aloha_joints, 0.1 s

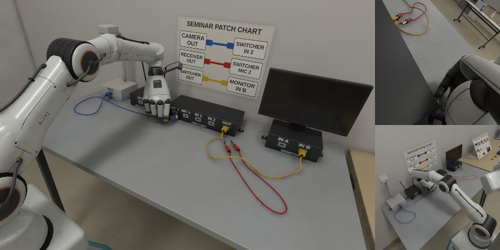R joints -12 48 55 -73 136 99, 673 24 2, 5 -6 -100, -74 -68 1, 0, tips 25 55 153, 27 75 155, 9 62 95, -14 59 85, -30 57 77. Torso joints 271. Base. Camera 41 -487 467, 73 45 -51, 56 -83 6
[-0.208, 0.840, 0.965, -1.282, 2.377, 1.726, 0.00, 0.025, 0.055, 0.153, 0.027, 0.075, 0.155, 0.009, 0.062, 0.095, -0.014, 0.059, 0.085, -0.030, 0.057, 0.077, 0.271, 0.000, 0.000, 0.000]

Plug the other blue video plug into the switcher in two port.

[-0.200, 0.740, 1.120, -1.214, 2.288, 1.810, 0.00, 0.025, 0.056, 0.153, 0.027, 0.074, 0.155, 0.009, 0.062, 0.095, -0.014, 0.059, 0.085, -0.030, 0.057, 0.076, 0.271, 0.000, 0.000, 0.000]
